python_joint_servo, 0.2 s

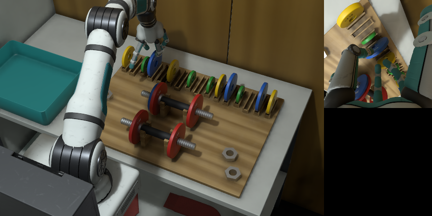R joints -14 55 65 -4 49 107, 772 171 154, 20 0 -98, 0 -100 0, 33, tips 0 -30 146, 112 -36 129, 12 17 146, -13 18 146, -112 -36 129. Torso joints 737. Base. Camera -482 -537 1354, 60 33 -73, 45 -89 -3
arm.servo_j([-0.252, 0.968, 1.130, -0.067, 0.850, 1.864])
arm.gripper.move(0.033)
arm.move_thumb(0.000, -0.030, 0.146)
arm.move_index(0.112, -0.036, 0.129)
arm.move_middle(0.012, 0.017, 0.146)
arm.move_ring(-0.013, 0.018, 0.146)
arm.move_little(-0.112, -0.036, 0.129)
torso.move(0.737)
base.move(0.000, 0.000, 0.000)

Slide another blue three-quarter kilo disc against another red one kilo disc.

arm.servo_j([-0.257, 1.006, 1.075, -0.065, 0.860, 1.867])
arm.gripper.move(0.025)
arm.move_thumb(0.000, -0.020, 0.146)
arm.move_index(0.113, -0.036, 0.129)
arm.move_middle(0.012, 0.017, 0.147)
arm.move_ring(-0.012, 0.016, 0.147)
arm.move_little(-0.113, -0.037, 0.128)
